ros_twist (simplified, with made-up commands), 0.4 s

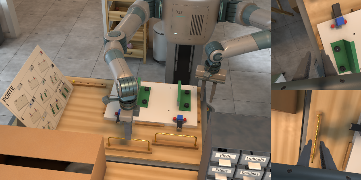R 815 -229 914, 0 0 -100, -100 0 0, 24. L 564 100 930, 0 0 -100, -18 -98 0, 30. Base. Camera 1725 -68 1935, -76 -11 -65, -13 99 -1

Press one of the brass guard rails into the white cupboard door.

right_twist: {linear: {x: 0.002, y: -0.005, z: -0.060}, angular: {x: 0.01, y: -0.02, z: -0.02}}
right_gripper: {position: 0.024}
left_twist: {linear: {x: 0.000, y: 0.000, z: 0.000}, angular: {x: 0.00, y: 0.00, z: 0.00}}
left_gripper: {position: 0.030}
cmd_vel: {linear: {x: 0.000, y: 0.000}, angular: {z: 0.000}}
